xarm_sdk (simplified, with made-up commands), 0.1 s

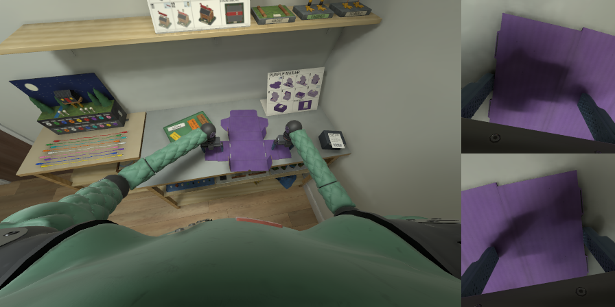R 679 -366 15, 0 4 -100, 0 -100 -4, 110. L 677 94 15, 0 -4 -100, 1 -100 4, 110. Base. Camera 129 -3 888, 51 -2 -86, -3 -100 0
right.set_servo_cartesian([679.2, -366.2, 14.7, -177.7, -0.2, 0.2])
right.set_gripper_position(850)
left.set_servo_cartesian([676.7, 93.9, 14.6, 177.7, -0.2, 0.8])
left.set_gripper_position(850)
base.move(0.0, 0.0, 0.0)

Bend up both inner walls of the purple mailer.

right.set_servo_cartesian([679.4, -362.8, 14.9, -177.3, -0.2, 0.2])
left.set_servo_cartesian([676.6, 89.4, 14.2, 177.3, -0.3, 0.7])
base.move(0.1, 0.2, 0.0)
